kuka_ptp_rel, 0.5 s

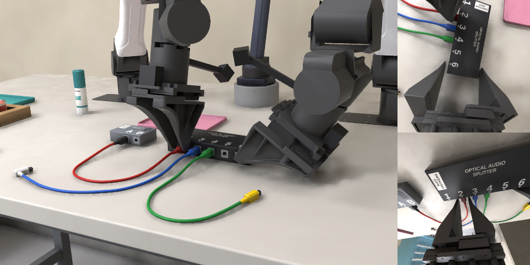R joints 44 41 69 61 100 50, 381 19 26, 23 -3 -97, 10 99 0, 20. L joints 8 17 123 38 55 95, 347 125 19, -6 -57 -82, -100 7 2, 75. Camera 991 379 256, -84 -45 -29, -46 89 -4

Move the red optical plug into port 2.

R: PTP_REL {A1 -4.78, A2 -3.64, A3 -9.33, A4 12.24, A5 -0.83, A6 -5.25}
L: PTP_REL {A1 -1.95, A2 -7.48, A3 -9.87, A4 19.29, A5 1.06, A6 -3.00}
